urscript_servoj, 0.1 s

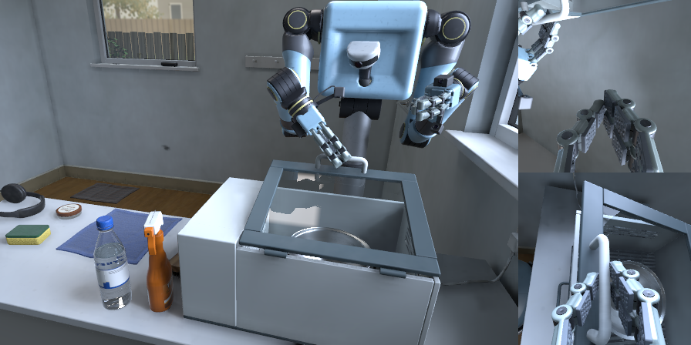R joints 22 -5 102 39 -104 101, 505 -59 309, 21 68 -71, 96 0 28, 12. L joints -2 -7 136 36 -67 -32, 472 95 432, 80 -56 -20, 58 82 0, 0. Torso joints 682. Camera 1277 -86 558, -91 -21 -36, -23 97 2
servoj([0.3884, -0.0875, 1.7745, 0.6769, -1.8073, 1.7661]) # right
rq_move(225) # right
servoj([-0.0377, -0.1205, 2.3673, 0.6302, -1.1616, -0.5590]) # left
rq_move(255) # left
set_torso([0.682])

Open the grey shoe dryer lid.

servoj([0.5082, -0.0860, 1.7456, 0.6872, -1.8454, 1.8077]) # right
rq_move(236) # right
servoj([-0.0357, -0.1181, 2.3639, 0.6313, -1.1600, -0.5565]) # left
